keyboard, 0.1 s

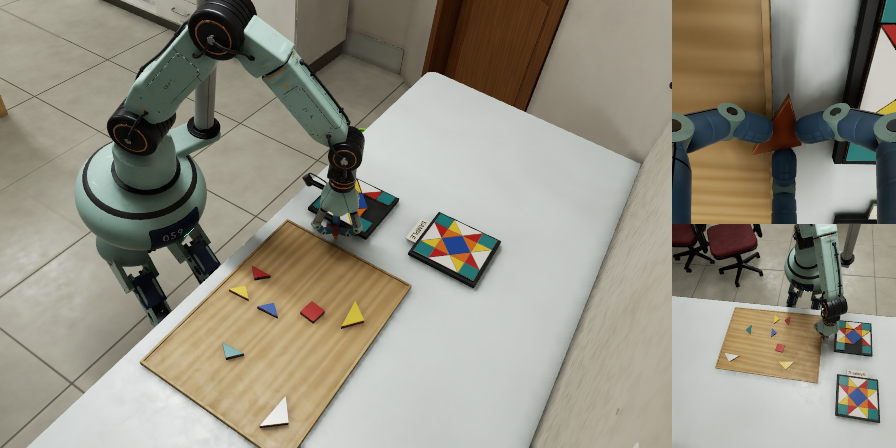R 78 990 937, -1 100 -1, 88 2 47, 18, tips 0 -17 132, 15 9 132, -15 9 132. Base. Camera 1036, 6 72 69, 100 -8 0

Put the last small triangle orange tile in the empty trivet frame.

> d14 w22 e2 x14
